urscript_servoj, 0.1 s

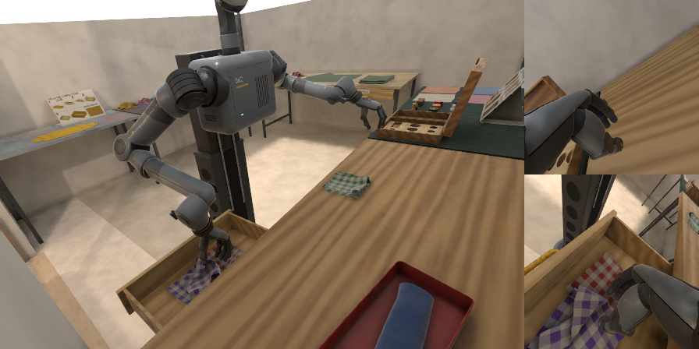R joints -49 33 1 130 47 -75 -87, 176 -362 748, 0 -33 -94, 2 94 -33, 41, tips 17 18 124, 26 75 125, 6 75 124, -15 75 121. L joints -48 59 21 132 32 -39 38, 411 472 963, 21 3 -98, -96 -19 -21, 28, tips 17 -25 124, 26 -69 125, 6 -69 125, -15 -69 121. Torso joints 706. Base. Camera 749 -716 1379, -58 66 -47, 78 61 -11
servoj([-0.8621, 0.5846, 0.0174, 2.2605, 0.8201, -1.3097, -1.5177]) # right
rq_move(147) # right
set_thumb([0.017, 0.018, 0.124]) # right
set_index([0.026, 0.075, 0.125]) # right
set_middle([0.006, 0.075, 0.124]) # right
set_ring([-0.015, 0.075, 0.121]) # right
servoj([-0.8357, 1.0230, 0.3642, 2.3037, 0.5600, -0.6808, 0.6695]) # left
rq_move(181) # left
set_thumb([0.017, -0.025, 0.124]) # left
set_index([0.026, -0.069, 0.125]) # left
set_middle([0.006, -0.069, 0.125]) # left
set_ring([-0.015, -0.069, 0.121]) # left
set_torso([0.706])
set_base([0.000, 0.000, 0.0000])

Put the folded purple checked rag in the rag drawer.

servoj([-0.8792, 0.5995, 0.0858, 2.2878, 0.9320, -1.3432, -1.5468]) # right
rq_move(146) # right
set_index([0.026, 0.075, 0.124]) # right
set_middle([0.006, 0.075, 0.125]) # right
set_ring([-0.016, 0.075, 0.121]) # right
set_index([0.025, -0.069, 0.125]) # left
set_ring([-0.015, -0.070, 0.121]) # left
set_base([0.000, 0.000, -0.0002])
